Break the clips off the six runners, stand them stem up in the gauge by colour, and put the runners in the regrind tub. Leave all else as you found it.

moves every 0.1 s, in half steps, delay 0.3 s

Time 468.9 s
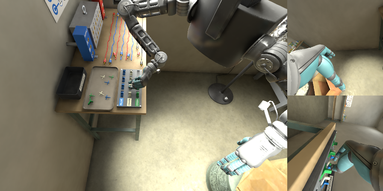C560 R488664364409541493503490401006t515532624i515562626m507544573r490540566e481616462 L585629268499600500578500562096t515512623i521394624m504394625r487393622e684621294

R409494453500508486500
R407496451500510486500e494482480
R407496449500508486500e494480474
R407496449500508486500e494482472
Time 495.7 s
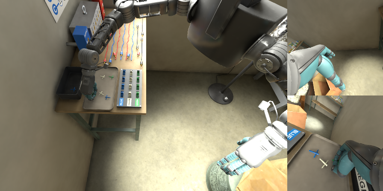C560 R439674349503600500476501403000t518539606i520552607m506544568r490541560e480611452 L585629268499600500578500562096t515512623i521394624m504394625r487393622e684621294

R474452512500494512500
R464442514502490516500m500501498r500501499
R450442517502486520500
R440454523504484524500
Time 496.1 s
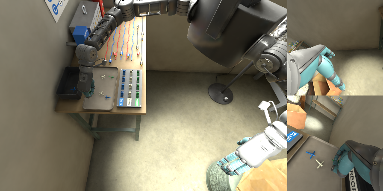C560 R436668349499600500478500402000t518539606i520552607m507544565r490542556e479609452 L585629268499600500578500562096t515512623i521394624m504394625r487393622e684621294

R432472527504482528500
R430488527504482530500e500490502
R430502527504482530500
R434508525504484528500
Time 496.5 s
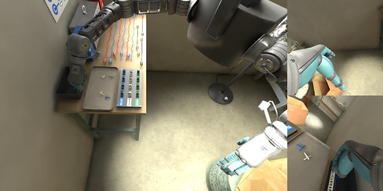C560 R423656354481598501490499401000t518539606i520552607m507545563r490543556e479605454 L585629268499600500578500562096t515512623i521394624m504394625r487393622e684621294

R456532517502488520500
R478554508500494510500
R494566502500498504500
R500560500
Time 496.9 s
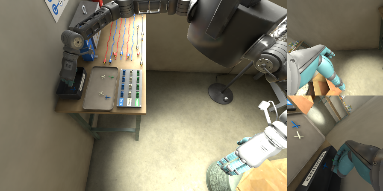C560 R409658359464593500501500400000t518539606i520552607m507545563r490543556e479606453 L585629268499600500578500562096t515512623i521394624m504394625r487393622e684621294

R500546500
R500534500
hold
R500506500
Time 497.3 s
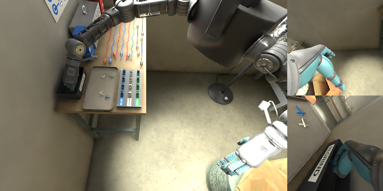C560 R409670359462593500502500400000t518539606i520552607m507545563r490543556e480611452 L585629268499600500578500562096t515512623i521394624m504394625r487393622e684621294

hold
hold
Rt500502498i500497498
Rt500501499i500499499
Rt500499500i500501500
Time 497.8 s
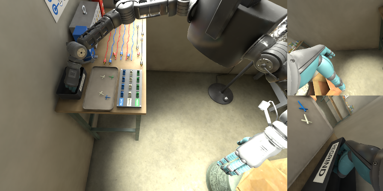C560 R409673359462593500502500400000t518539606i520552607m507545563r490543556e480612451 L585629268499600500578500562096t515512623i521394624m504394625r487393622e684621294

Rt500497500i500504500
Rt500494502i500505500
Rt500494501i499508500m500499505r500498504
Rt500496500m500498507r500497506
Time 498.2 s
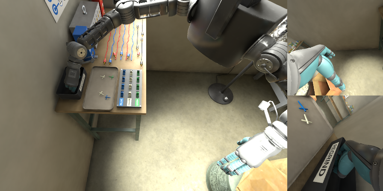C560 R409673359462593500502500400000t518538606i519553607m507545563r490543556e480612451 L585629268499600500578500562096t515512623i521394624m504394625r487393622e684621294

Rm500498508r500497507
R500498500m500500506r500499506
R500482500m500501504
R500464500
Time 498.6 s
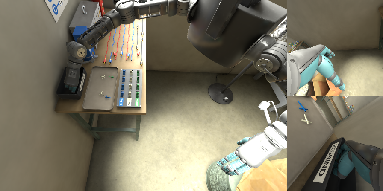C560 R409673359462593500502500400004t518533607i519560607m507543567r490541559e480612451 L585629268499600500578500562096t515512623i521394624m504394625r487393622e684621294

R500442500r500501501e496470510
R504432504500502498500m500500501e496466516
R520436516498508492500e496464534
R540456534498514484500
